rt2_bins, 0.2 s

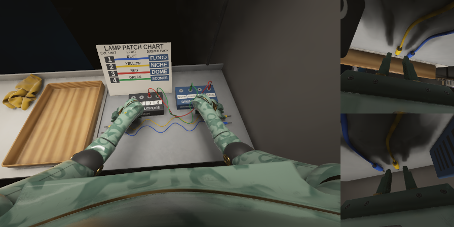R 452 -341 33, 2 -75 -67, 100 3 0, 28. L 438 293 35, -1 73 -68, -100 0 1, 28. Base. Head -4 59. Camera 100 -5 676, 51 -4 -86, -7 -100 0

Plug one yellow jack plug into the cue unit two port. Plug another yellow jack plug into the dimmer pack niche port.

0 128 123 120 128 128 127 190 128 132 121 128 128 131 189 128 128 128 128 128
